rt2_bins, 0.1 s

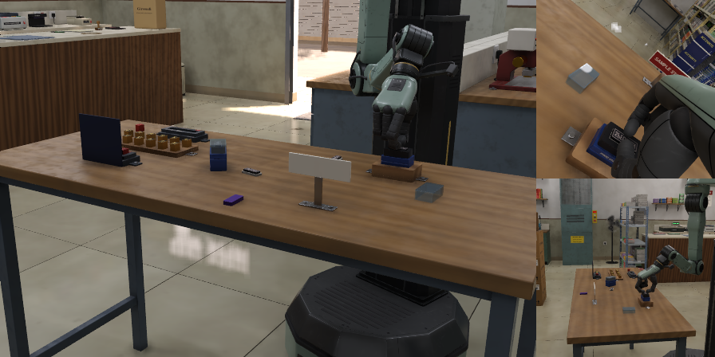R 349 295 61, 4 1 -100, 95 31 4, 0, tips 23 43 127, 24 70 128, 8 54 75, -14 51 67. Base. Camera 1446 1114 403, -63 -72 -29, -75 66 1

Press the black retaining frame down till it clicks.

0 128 128 128 128 128 128 251 128 127 128 128 129 128 128 127 130 128 127 129 128 128 128
